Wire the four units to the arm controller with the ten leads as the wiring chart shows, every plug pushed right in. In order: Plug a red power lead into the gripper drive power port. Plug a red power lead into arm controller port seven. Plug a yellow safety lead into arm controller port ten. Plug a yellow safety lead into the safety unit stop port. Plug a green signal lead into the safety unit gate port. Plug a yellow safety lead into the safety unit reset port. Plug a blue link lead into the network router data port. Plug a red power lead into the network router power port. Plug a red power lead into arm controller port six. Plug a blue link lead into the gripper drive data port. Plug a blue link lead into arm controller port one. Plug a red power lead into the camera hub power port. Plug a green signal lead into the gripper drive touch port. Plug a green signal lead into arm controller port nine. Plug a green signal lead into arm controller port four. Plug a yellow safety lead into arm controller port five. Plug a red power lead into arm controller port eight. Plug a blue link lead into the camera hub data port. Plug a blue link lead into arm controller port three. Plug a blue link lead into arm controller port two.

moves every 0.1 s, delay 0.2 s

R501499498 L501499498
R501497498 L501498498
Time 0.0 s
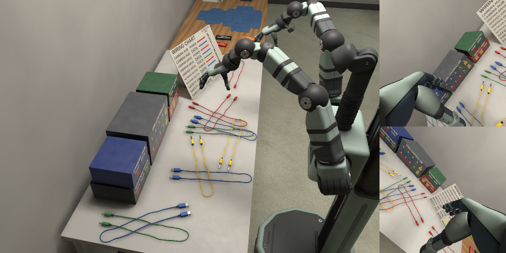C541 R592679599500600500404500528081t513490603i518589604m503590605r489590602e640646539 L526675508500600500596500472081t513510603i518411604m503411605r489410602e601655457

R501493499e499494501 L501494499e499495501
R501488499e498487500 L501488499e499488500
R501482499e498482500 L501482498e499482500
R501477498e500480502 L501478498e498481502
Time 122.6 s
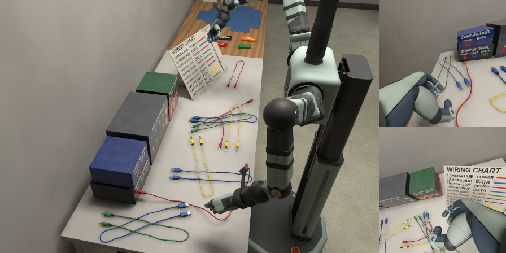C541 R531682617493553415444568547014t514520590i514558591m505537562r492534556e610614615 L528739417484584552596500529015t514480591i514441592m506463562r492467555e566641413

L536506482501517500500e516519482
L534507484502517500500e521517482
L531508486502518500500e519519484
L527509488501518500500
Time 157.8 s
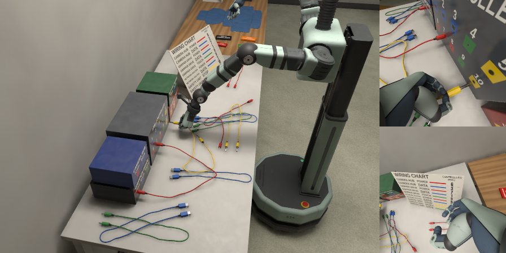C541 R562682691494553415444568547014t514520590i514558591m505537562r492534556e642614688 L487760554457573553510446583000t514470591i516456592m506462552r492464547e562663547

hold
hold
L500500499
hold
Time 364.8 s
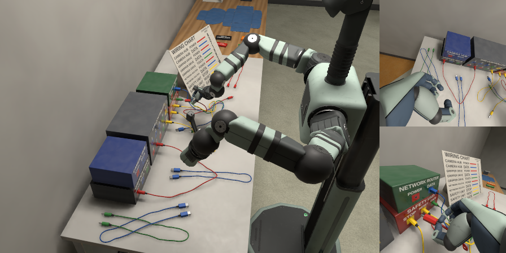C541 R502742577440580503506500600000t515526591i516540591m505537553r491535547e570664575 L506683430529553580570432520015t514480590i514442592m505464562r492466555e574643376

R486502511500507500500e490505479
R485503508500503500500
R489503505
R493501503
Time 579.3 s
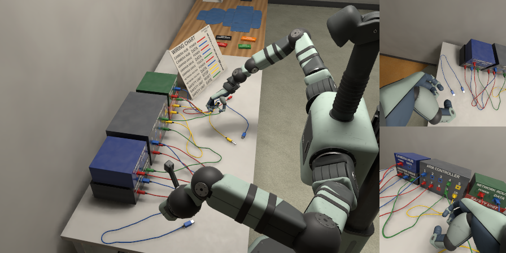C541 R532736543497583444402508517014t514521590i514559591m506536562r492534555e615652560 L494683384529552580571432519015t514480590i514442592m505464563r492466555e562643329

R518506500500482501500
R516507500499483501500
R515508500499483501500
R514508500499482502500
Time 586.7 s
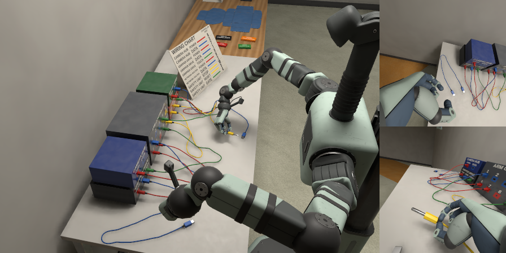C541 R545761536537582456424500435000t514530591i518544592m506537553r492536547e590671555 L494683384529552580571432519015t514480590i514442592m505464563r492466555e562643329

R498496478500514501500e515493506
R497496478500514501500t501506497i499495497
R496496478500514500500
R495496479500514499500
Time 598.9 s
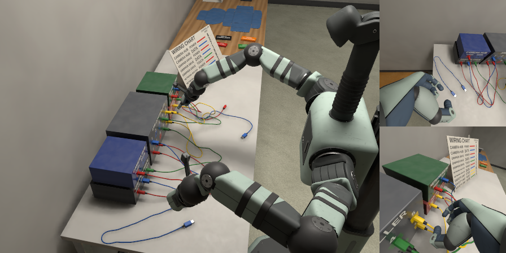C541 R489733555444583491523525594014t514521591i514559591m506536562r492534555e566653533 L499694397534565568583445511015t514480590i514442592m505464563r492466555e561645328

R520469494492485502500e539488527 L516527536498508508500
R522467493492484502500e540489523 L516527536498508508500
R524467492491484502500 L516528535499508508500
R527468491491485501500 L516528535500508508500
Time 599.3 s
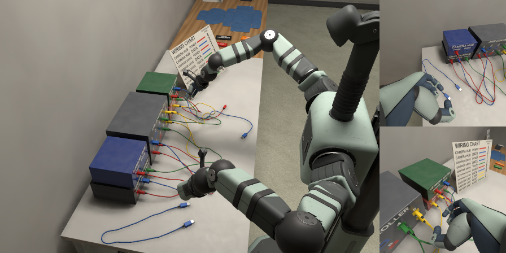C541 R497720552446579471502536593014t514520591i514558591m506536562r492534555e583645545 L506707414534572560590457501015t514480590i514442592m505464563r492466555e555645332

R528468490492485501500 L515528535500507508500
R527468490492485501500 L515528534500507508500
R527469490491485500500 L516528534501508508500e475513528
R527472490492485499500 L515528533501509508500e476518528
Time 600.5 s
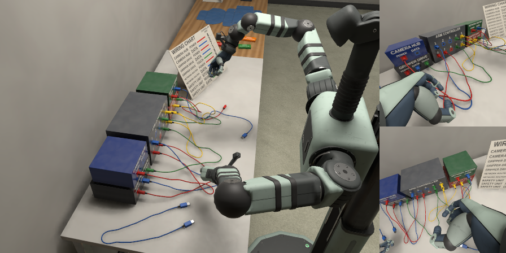C541 R528684539486555418447566553014t514520591i514558591m506536562r492534555e616642556 L524745458525582551592495462015t514480590i514442592m505464563r492466555e528664366

hold
hold
L501499499501500500500
hold
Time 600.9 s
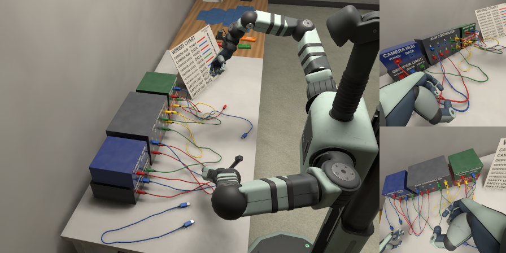C541 R530683538491552415445568548014t514520591i514558591m506536562r492534555e616641556 L525747460524582552591500458015t514480590i514442592m505464563r492466555e527667368

hold
hold
hold
R501500498 L500499498
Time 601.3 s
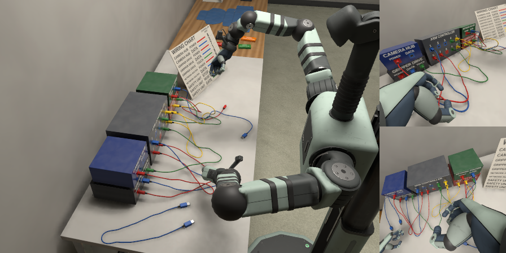C541 R530683538491552415445568548014t514520591i514558591m506536562r492534555e616641556 L525747461524582552591500458015t514480590i514442592m505464563r492466555e527668367

R501500497
R501499497
hold
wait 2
B500497500
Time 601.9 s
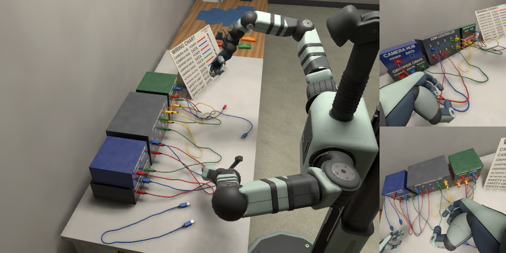C541 R530683538491552415445568548014t514520591i514558591m506536562r492534555e616641556 L524747460524582552591500458015t514480590i514442592m505464563r492466555e527668367

B500491500
B500484500
B500477500
R502501503500500500500 B500471500
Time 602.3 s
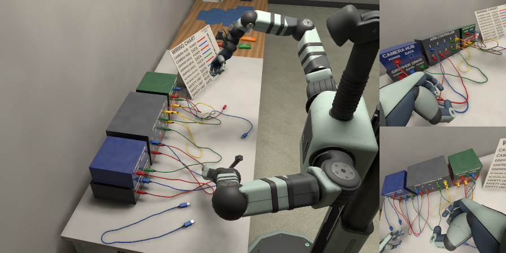C541 R530682539491552415445568548014t514520591i514558591m506536562r492534555e616641557 L525747462524582552591500458015t514480590i514442592m505464563r492466555e528668369

B500466501
L501500500 B500461501
B500456500
B500451500
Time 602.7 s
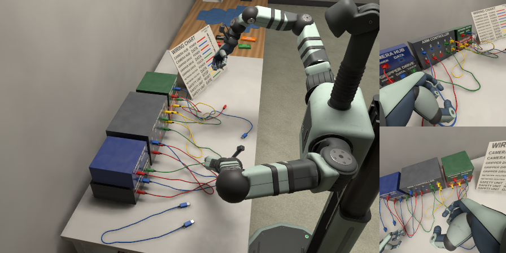C541 R533683553491552415445568548014t514520591i514558591m506536562r492534555e619641569 L528747476524582552591500458015t514480590i514442592m505464563r492466555e531668381

B500448501
B500444501
R501499500 B500442500
B500439500
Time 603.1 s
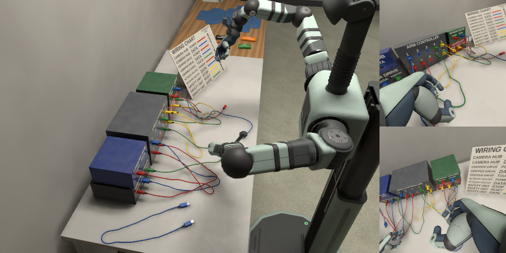C541 R538683575491552415445568548014t514520591i514558591m506536562r492534555e623641590 L533747497524582552591500458015t514480590i514442592m505464563r492466555e536668401

B500438501
B500438501
B500437501
B500438501
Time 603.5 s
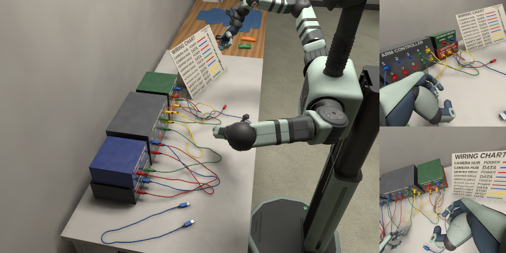C541 R544683601491552415445568548014t514520591i514558591m506536562r492534555e629641616 L539747524524582552591500459015t514480590i514442592m505464563r492466555e542668427

B500439500
B500442500
B500444501
B500447501
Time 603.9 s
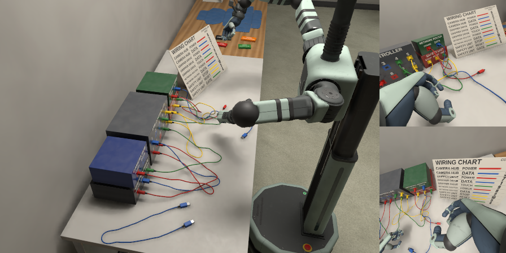C541 R550683628491552415444568548014t514520591i514558591m506536562r492534555e635641643 L545747550524582552591500459015t514480590i514442592m505464563r492466555e548668454

B500451501
B500456500
B500461500
B500467500
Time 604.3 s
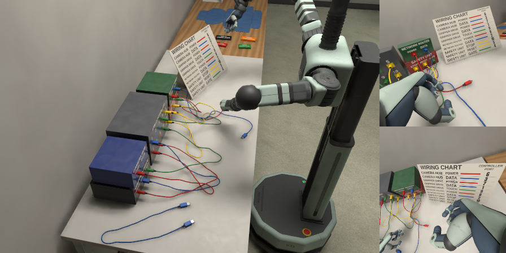C541 R555683653491552415444568548014t514520591i514558591m506536562r492534555e641641671 L551747575523582552591500459015t514480590i514442592m505464563r492466555e554668481

B500472501
B500477500
B500483500
B500490500
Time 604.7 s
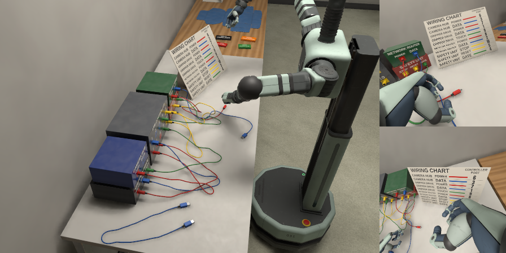C541 R557683664491552415444568548014t514520591i514558591m506536562r492534555e643641681 L553747586523582552591500459015t514480590i514442592m505464563r492466555e557668491

hold
hold
hold
L501503499
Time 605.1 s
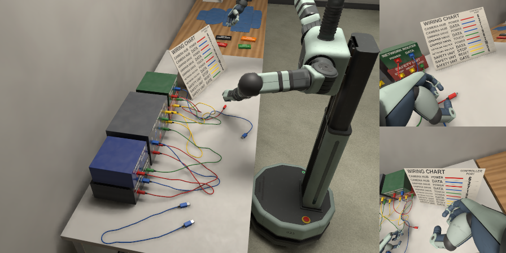C541 R558683668491552415444568548014t514520591i514558591m506536562r492534555e644641686 L554747590523582552591500459015t514480590i514442592m505464563r492466555e558668496

L502506500
L503510499500501500500
L503512497
L502511496
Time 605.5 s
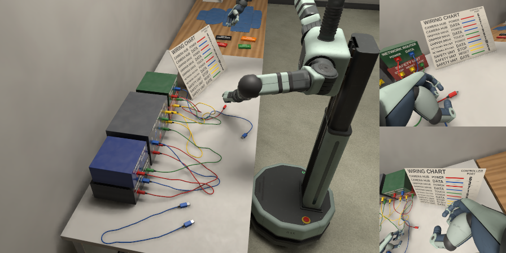C541 R558683667491552415444568548014t514520591i514558591m506536562r492534555e644641686 L554749590524582552591500459015t514480590i514442592m505464563r492466555e558669497

L500507497500501500500
L501503499
hold
L501500499
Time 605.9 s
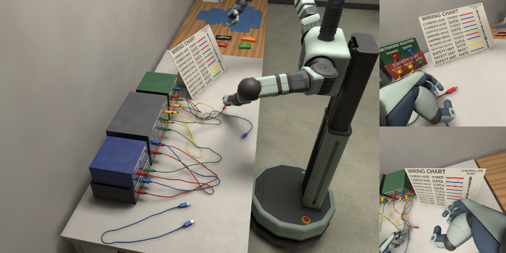C541 R558683667491552415444568548014t514520591i514558591m506536562r492534555e644641686 L554754589525582552590500457015t514480590i514442592m505464563r492466555e558672497

hold
L499500499t500499500i500501500
L495504503499500501500t500498500i500502499
L490509508496500503500t501496499i501505498m500500498r500500498
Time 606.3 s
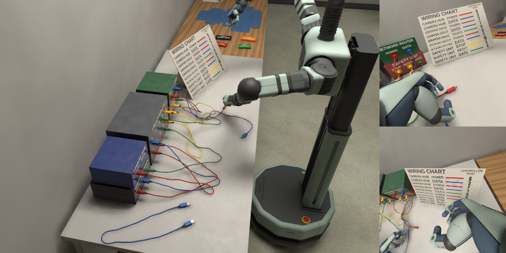C541 R558683668491552415444568548014t514520591i514558591m506536562r492534555e644641686 L555754589525582552590500457015t514480590i514442592m505464563r492466555e558673497

L484515513494500504500t501500500i500501500m499500500r500501500
L481519516493500503500t501500501i500499501r500500501
L485522513494500503500t500501501m500500501r500500501
L491521507496500502500
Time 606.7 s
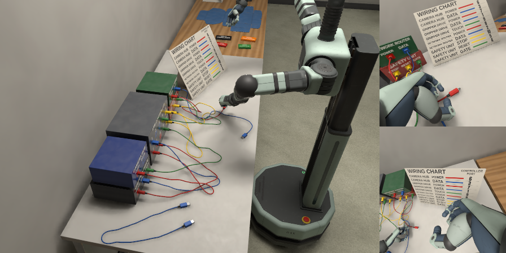C541 R558683668491552415444568548014t514520591i514558591m506536562r492534555e644641686 L547761594521587545590500457012t515478590i515444591m505464562r492467555e556674507

L496519502
L499515499
L501511498
L501506499
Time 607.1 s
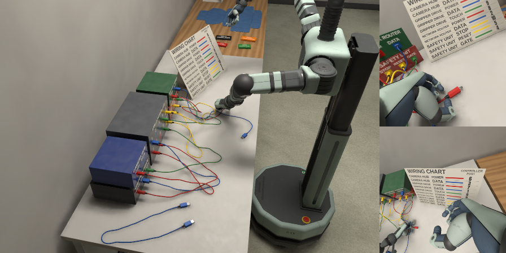C541 R558683668491552415444568548014t514520591i514558591m506536562r492534555e644641686 L545769596520589541590500457012t514478591i515443592m505464562r492466555e555678512

hold
hold
hold
L501501499
L501502499
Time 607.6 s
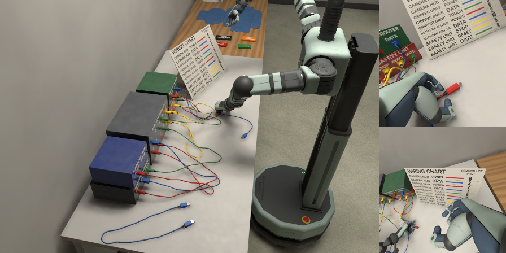C541 R558683668491552415444568548014t514520591i514558591m506536562r492534555e644641686 L545771596520589542590500457012t514478591i515444592m505464562r492466555e555681513

Lt500499500
Li499499500
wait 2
L501500498t499500500
L501499499t500498500i500501501
L500499499t500495500i500504500
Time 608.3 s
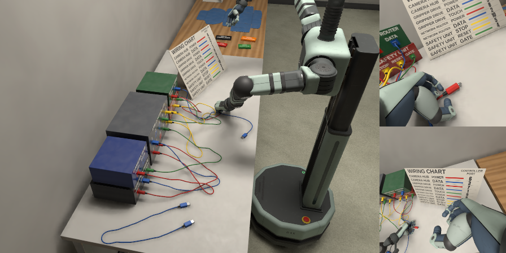C541 R558683667491552415444568548014t514520591i514558591m506536562r492534555e644641686 L545771596520589542590500457012t515478590i514443591m505464562r492466555e555681513

Li500505500
Li501505500
L501499499i501505500
Lt500499500i501505500
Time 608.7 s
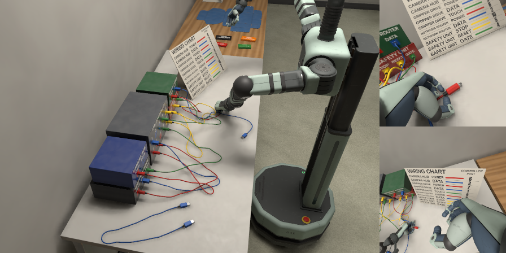C541 R558683668491552415444568548014t514520591i514558591m506536562r492534555e644641686 L545771596520589542590500457006t515474590i515447591m505464562r492466555e555681513

Lt500499500i500505500
Lt500498500i500505500
Lt500497500i500505500
Lt500496500i501505499
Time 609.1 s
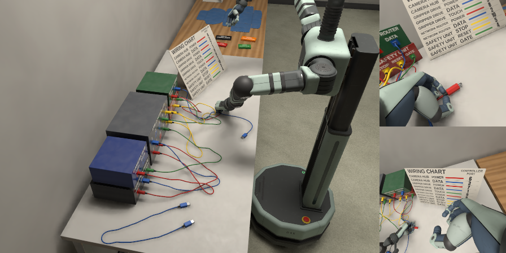C541 R558683668491552415444568548014t514520591i514558591m506536562r492534555e644641686 L545771596520589542590500457001t515472590i515453592m505464562r492466555e555681513

Lt500499499i500502499
Lt500494497i501506496m500500498r500500498
Lt501490495i502509494m500500497
Lt501490495i502510494r500500497
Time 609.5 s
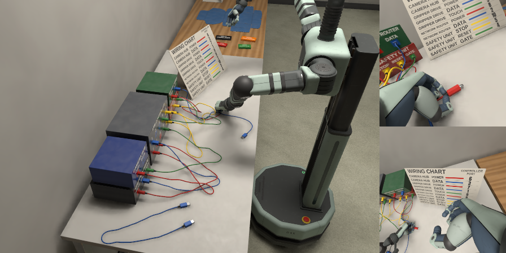C541 R558683667491552415444568548014t514520591i514558591m506536562r492534555e644641686 L545771596520589542590500457000t515471591i516455592m505464562r492466555e555681513

Lm500500497
L501498499t501490495r500500498
L501496499m500500497r500500498
L500492499r500500498
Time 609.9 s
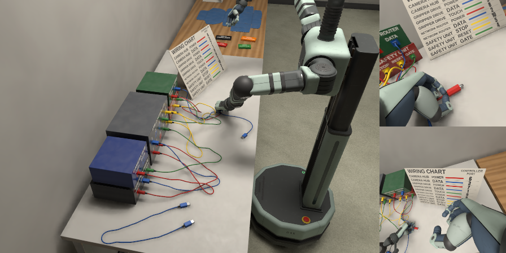C541 R558683668491552415444568548014t514520591i514558591m506536562r492534555e644641686 L545771596520589542590500457000t515470590i516456591m505464558r492466552e555680513

L501488499e500496497
L501484499m500500498r500500498
L500481499
L501485499
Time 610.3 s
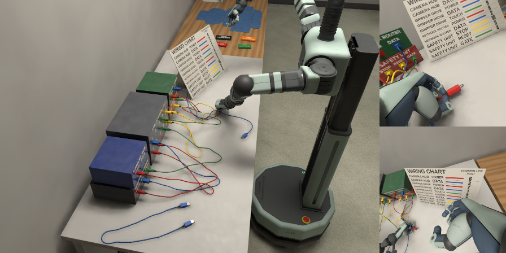C541 R558683668491552415444568548014t514520591i514558591m506536562r492534555e644641686 L545767596520589542590500457000t514470590i516456591m505464556r492466550e555679512

L500489499m500499498r500499498
L501494499
hold
L500499499
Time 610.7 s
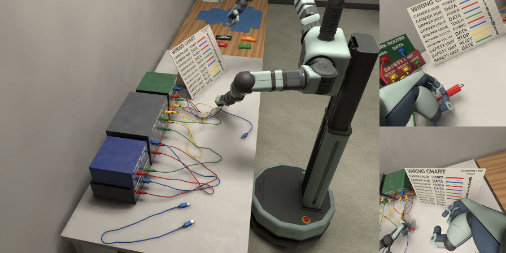C541 R558683668491552415444568548014t514520591i514558591m506536562r492534555e644641686 L545761596520589542590500457000t514470590i516456591m505463554r492465548e555674511

Lr500499500
hold
hold
L502500501
L504500504501501500500
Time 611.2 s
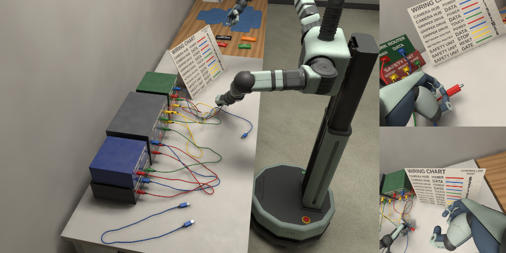C541 R558683668491552415444568548014t514520591i514558591m506536562r492534555e644641686 L545761596520589542590500457000t514470590i516456591m505462553r492464547e555674511

L507501508502503499500
L510501512502504499500
L512502515503505499500
L512502515503505498500
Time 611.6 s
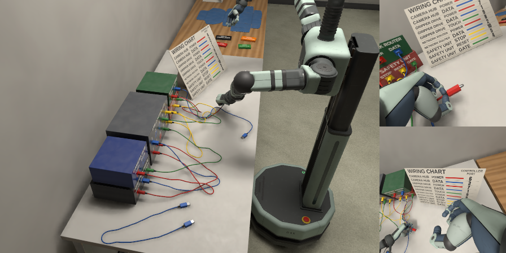C541 R558683667491552415444568548014t514520591i514558591m506536562r492534555e644641686 L547762600522588543589500454000t514470590i516456591m505462553r492464547e555675513

L511502515503505498500
L511502515503505499500
L512502515503504499500
L512501515503504498500
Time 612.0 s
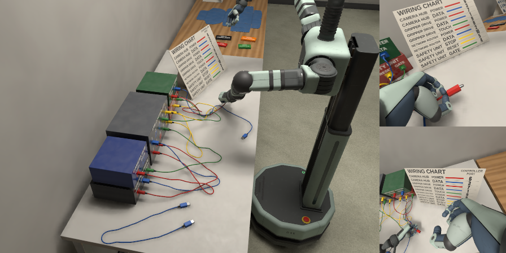C541 R558683668491552415444568548014t514520591i514558591m506536562r492534555e644641686 L552763607527586544585500448000t514470590i516456591m505462553r492464547e555677517

L513500515
L513499515501501500500e502508512
L513499515501501500500
L512499515501501499500
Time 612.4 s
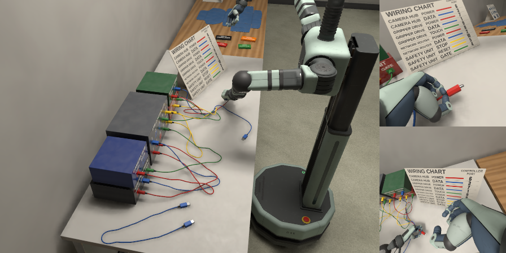C541 R558683668491552415444568548014t514520591i514558591m506536562r492534555e644641686 L558763615531584546583500444000t514470590i516456591m505462553r492464547e556681523

L512499515501501499500
L512499515501501500500
L513499515
L513499515501501500500
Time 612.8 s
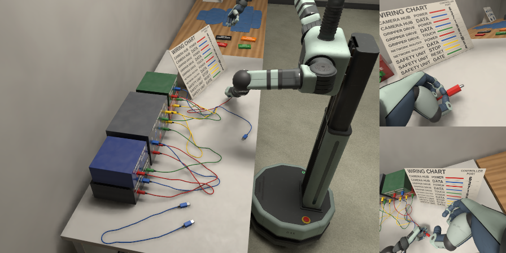C541 R558683668491552415444568548014t514520591i514558591m506536562r492534555e644641686 L562763621533583546582500442000t514470590i516456591m505462553r492464547e557682527

L512499514
L511499513
L508500509501500500500
L506500506
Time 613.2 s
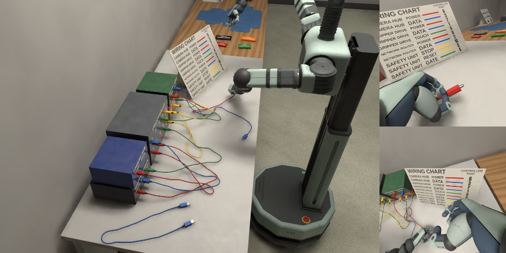C541 R558683668491552415444568548014t514520591i514558591m506536562r492534555e644641686 L567763628533582546581500441000t514470590i516456591m505462553r492464547e558684534

hold
hold
hold
L503499502
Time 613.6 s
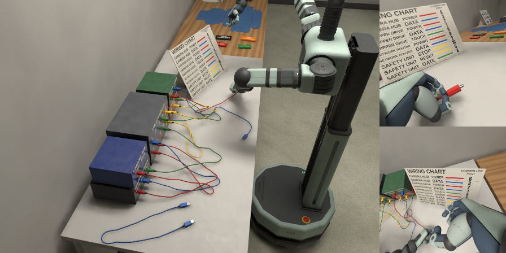C541 R558683668491552415444568548014t514520591i514558591m506536562r492534555e644641686 L569763631533582547581501441000t514470590i516456591m505462553r492464547e559685537

L506499505
L509499510
L512499514
L514499516500499500500
L514499516
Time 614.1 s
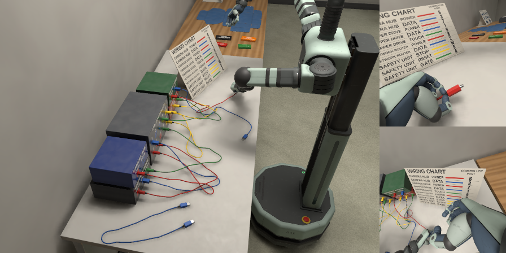C541 R558683667491552415444568548014t514520591i514558591m506536562r492534555e644641686 L571763634533582547581501441000t514470590i516456591m505462553r492464547e560685539

L514499516500499500500
L514499516
L514499516500499500500e509509514
L513498515500498500500e509508513
